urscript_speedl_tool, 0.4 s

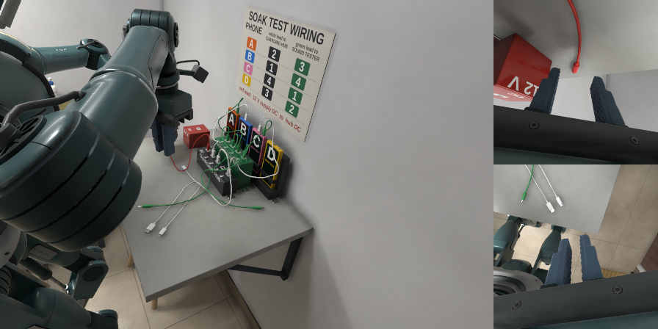R -122 295 476, 4 100 6, 84 0 -55, 13. L -236 554 994, 10 78 62, -99 0 17, 40. Base. Camera 606, 8 55 83, 99 -14 0

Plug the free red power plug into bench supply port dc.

speedl(in_tool([0.000, 0.000, 0.000, 0.00, 0.00, 0.00]), a=5) # right
rq_move(226) # right
speedl(in_tool([0.009, 0.000, 0.022, -0.04, -0.03, -0.07]), a=5) # left
rq_move(162) # left
set_base([0.000, 0.000, 0.000])
